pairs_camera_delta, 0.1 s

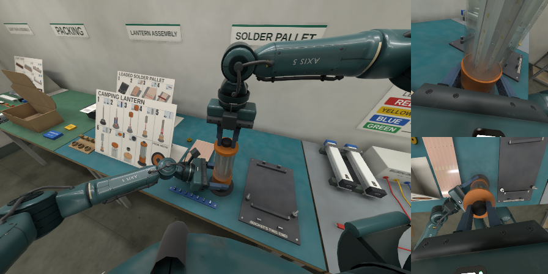R 61 15 398, -1 77 64, 97 15 -17, 29. L 66 151 515, 94 21 25, 6 65 -76, 70. Base. Camera 1279, 0 -77 -64

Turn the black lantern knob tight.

R: position x=-1 y=-1 z=-1 rotation rx=-0.5 ry=+20.3 rz=+17.1 grip=-8 | L: position x=+0 y=+0 z=+0 rotation rx=+0.1 ry=-0.4 rz=-0.4 grip=-10 | base forward=+0 left=+0 turn_left=+0.0
